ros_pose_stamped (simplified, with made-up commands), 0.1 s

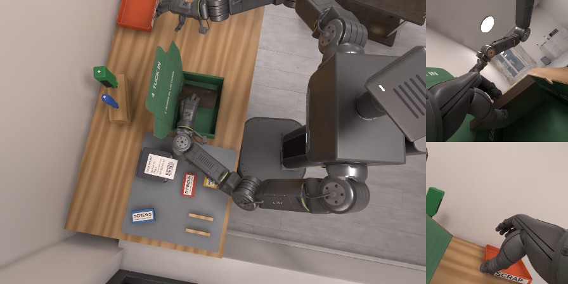R 603 -363 1024, 58 13 -80, 79 -31 52, 68, tips 13 -1 104, 18 80 106, 4 80 106, -11 80 102, -23 78 91. L 487 -106 915, -9 -67 -74, 8 73 -68, 15, tips 12 -17 104, 20 -45 105, 6 -45 105, -9 -36 47, -18 -35 43. Base. Camera 420 180 1865, -1 -13 -99, -100 -6 2
right_pose: {position: {x: 0.6027, y: -0.3627, z: 1.0238}, orientation: {x: 0.758, y: 0.571, z: 0.287, w: 0.128}}
right_gripper: {position: 0.0685}
right_thumb: {thumb_x: 0.0126, thumb_y: -0.0013, thumb_z: 0.1044}
right_index: {index_x: 0.0176, index_y: 0.0799, index_z: 0.1058}
right_middle: {middle_x: 0.0038, middle_y: 0.0796, middle_z: 0.1055}
right_ring: {ring_x: -0.0109, ring_y: 0.0804, ring_z: 0.1018}
right_little: {little_x: -0.0226, little_y: 0.0778, little_z: 0.0906}
left_pose: {position: {x: 0.4868, y: -0.1065, z: 0.9152}, orientation: {x: -0.052, y: -0.930, z: 0.362, w: 0.030}}
left_gripper: {position: 0.0148}
left_thumb: {thumb_x: 0.0121, thumb_y: -0.0174, thumb_z: 0.1042}
left_index: {index_x: 0.0196, index_y: -0.0445, index_z: 0.1051}
left_middle: {middle_x: 0.0064, middle_y: -0.0451, middle_z: 0.1047}
left_ring: {ring_x: -0.0087, ring_y: -0.0358, ring_z: 0.0471}
left_little: {little_x: -0.0184, little_y: -0.0347, little_z: 0.0426}
base: {forward: 0.0000, left: 0.0000, turn_left: 0.000}

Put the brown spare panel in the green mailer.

right_pose: {position: {x: 0.6028, y: -0.3632, z: 1.0236}, orientation: {x: 0.758, y: 0.571, z: 0.287, w: 0.129}}
right_gripper: {position: 0.0684}
right_thumb: {thumb_x: 0.0127, thumb_y: -0.0012, thumb_z: 0.1044}
right_middle: {middle_x: 0.0038, middle_y: 0.0795, middle_z: 0.1055}
right_little: {little_x: -0.0238, little_y: 0.0811, little_z: 0.0893}
left_pose: {position: {x: 0.4876, y: -0.1019, z: 0.9018}, orientation: {x: -0.052, y: -0.940, z: 0.336, w: 0.029}}
left_gripper: {position: 0.0217}
left_thumb: {thumb_x: 0.0121, thumb_y: -0.0144, thumb_z: 0.1032}
left_index: {index_x: 0.0196, index_y: -0.0515, index_z: 0.1051}
left_middle: {middle_x: 0.0074, middle_y: -0.0531, middle_z: 0.1047}
left_ring: {ring_x: -0.0087, ring_y: -0.0348, ring_z: 0.0481}
left_little: {little_x: -0.0184, little_y: -0.0347, little_z: 0.0435}
base: {forward: -0.0001, left: 0.0000, turn_left: 0.000}
